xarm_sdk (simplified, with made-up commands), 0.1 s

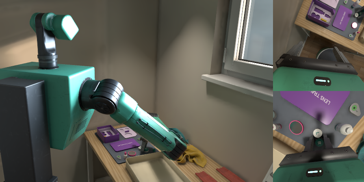R 567 -270 30, 1 21 -98, 100 -7 0, 35. L 475 140 219, 35 -24 -91, -53 -85 2, 110. Base. Camera -774 -633 812, 92 28 -28, 30 -95 2
right.set_servo_cartesian([567.2, -270.1, 29.7, -180.0, -12.0, 85.9])
right.set_gripper_position(271)
left.set_servo_cartesian([475.2, 140.4, 218.9, 178.6, -25.1, -31.6])
left.set_gripper_position(850)
base.move(0.0, 0.0, 0.0)

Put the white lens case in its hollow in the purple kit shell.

right.set_servo_cartesian([568.1, -270.4, 29.7, -180.0, -12.0, 85.9])
right.set_gripper_position(178)
left.set_servo_cartesian([475.2, 140.3, 218.8, 178.6, -25.1, -31.6])
